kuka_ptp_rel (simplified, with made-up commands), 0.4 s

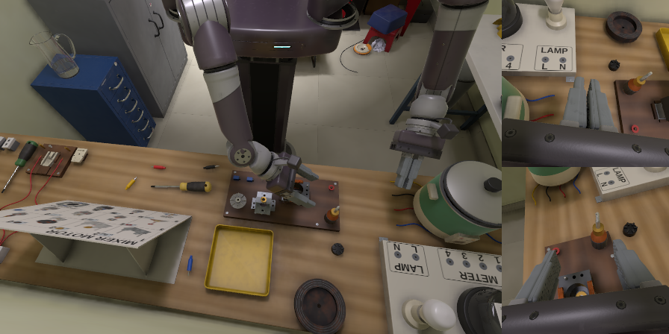R joints -28 50 70 28 96 43 40, 448 184 132, 9 81 -59, 100 -10 1, 69. L joints 52 17 86 60 105 45 21, 422 401 176, 77 -13 -63, -17 -99 -1, 7. Torso joints 859. Base. Camera 738 89 738, -49 -10 -87, -14 99 -4

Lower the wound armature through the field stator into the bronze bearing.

R: PTP_REL {A1 -2.61, A2 9.90, A3 -7.26, A4 -5.94, A5 5.26, A6 -1.53, A7 1.89}
L: PTP_REL {A1 0.02, A2 -0.26, A3 0.19, A4 0.18, A5 0.14, A6 0.05, A7 -0.22}
L: GRIP(8.4)
